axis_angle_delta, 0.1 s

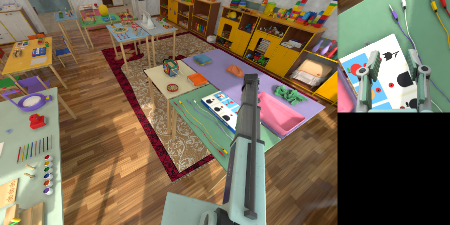R 744 -194 244, -37 -21 -91, -34 94 -7, 45. Base. Camera 31 187 944, 64 15 -75, 22 -98 0

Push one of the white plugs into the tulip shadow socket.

position: -4.3 0.1 -5.1; rotation: -0.25 0.74 0.62 8.9; gripper: 4.1
base: 0.0 0.0 0.0
